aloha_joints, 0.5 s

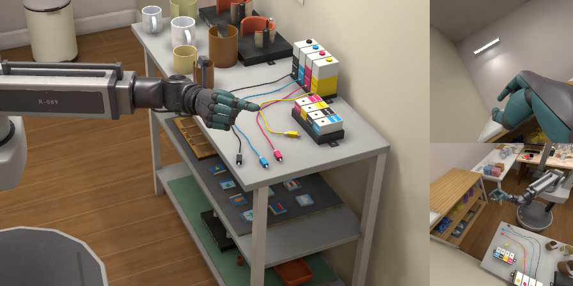R joints 20 91 14 71 48 -12, 631 -357 282, 83 -55 -3, -48 -75 46, 5, tips 16 28 120, 16 60 121, 6 36 85, -9 31 77, -18 32 69. Torso joints 463. Base. Camera 250 -1534 1105, 20 78 -59, 97 -25 -1
[0.349, 1.595, 0.014, 1.245, 0.842, -0.207, 0.05, 0.016, 0.028, 0.120, 0.016, 0.060, 0.121, 0.006, 0.036, 0.085, -0.009, 0.031, 0.077, -0.018, 0.032, 0.069, 0.463, 0.000, 0.000, 0.000]

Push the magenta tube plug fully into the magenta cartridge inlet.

[0.388, 1.551, 0.012, 0.938, 0.578, -0.181, 0.14, 0.015, 0.025, 0.122, 0.015, 0.070, 0.123, 0.006, 0.036, 0.087, -0.009, 0.031, 0.078, -0.018, 0.032, 0.071, 0.463, 0.000, 0.000, 0.000]
